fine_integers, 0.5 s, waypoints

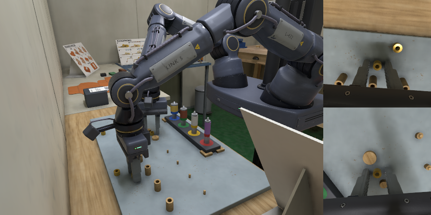R 525 -21 829, 0 0 -100, 94 -34 0, 30. L 650 163 830, -1 0 -100, 0 -100 0, 29. Base. Camera 756 577 1174, -39 -85 -37, -90 43 -3
52474,-2105,82931,25700,18057,-31,2951,65021,16287,82992,-31392,-63,108,2894,0,0,0

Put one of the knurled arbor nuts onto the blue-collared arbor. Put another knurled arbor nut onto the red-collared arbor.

52557,-2102,82980,25711,18037,-9,0,65052,16315,82873,-31478,-65,34,0,8,-18,-4
